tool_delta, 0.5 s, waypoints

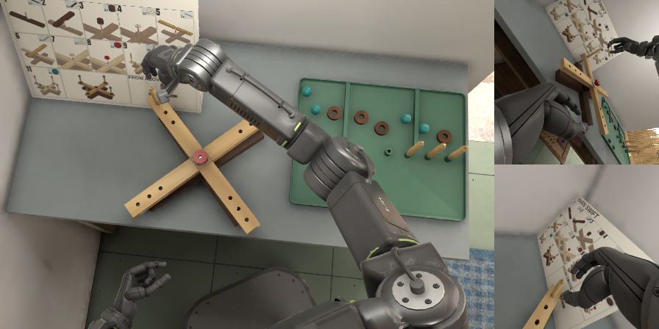R -186 930 414, -23 96 -14, -62 -3 78, 30, tips 12 18 104, 20 61 105, 5 60 105, -9 34 55, -18 33 49. L -176 1023 33, 91 -1 41, 37 -41 -83, 8, tips 12 -25 105, 13 -54 106, 6 -37 62, -8 -33 55, -18 -33 50. Base. Camera 1130, 0 97 25, 100 0 0

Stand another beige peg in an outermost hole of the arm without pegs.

R363336460498506511500i500500500m500500500r500500500l500499501 L500500501500500500501t500500500i499500500m500500500r500500500l500500500 B500500500
